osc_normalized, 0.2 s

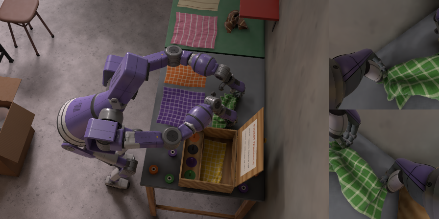R 688 100 815, 0 -1 -100, 100 0 0, 0, tips 9 46 120, 22 48 125, 4 60 123, -12 48 121. L 726 270 817, 0 0 -100, -100 0 0, 0, tips 17 -47 121, 19 -58 125, 4 -54 124, -12 -51 121. Base. Camera 481 -859 2583, -7 49 -87, 99 14 -1

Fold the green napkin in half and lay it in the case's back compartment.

[0.000, 0.000, 0.000, 0.000, 0.000, 0.000, 1.00, -0.015, -0.116, 0.055, 0.010, 0.109, 0.050, 0.000, 0.055, 0.015, -0.009, 0.075, 0.010, 0.029, 0.005, 0.005, -0.001, -0.006, -0.007, 1.00, 0.000, 0.000, 0.000, 0.000, 0.000, 0.000, 0.000, 0.000, 0.000, 0.000, 0.000, 0.000, 0.000, 0.000, 0.000]
